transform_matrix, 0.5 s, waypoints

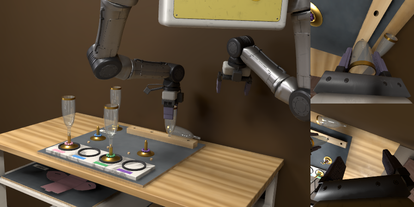R 359 -166 1115, 29 0 -96, -14 -99 -5, 94. L 461 51 986, 0 0 -100, 92 -39 0, 49. Base. Camera -977 247 1379, 97 -9 -23, -8 -100 3
right matrix: 0.945 -0.142 0.294 0.359 -0.149 -0.989 0.003 -0.166 0.290 -0.047 -0.956 1.115; gripper: 0.094
left matrix: 0.386 0.923 0.002 0.461 0.923 -0.386 -0.001 0.051 0.000 0.002 -1.000 0.986; gripper: 0.049
base: 0.000 0.000 0.000

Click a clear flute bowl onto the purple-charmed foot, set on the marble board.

right matrix: 0.945 -0.142 0.294 0.359 -0.149 -0.989 0.003 -0.166 0.291 -0.047 -0.956 1.115
left matrix: 0.386 0.923 0.002 0.442 0.923 -0.386 -0.004 0.067 -0.003 0.004 -1.000 1.041; gripper: 0.039
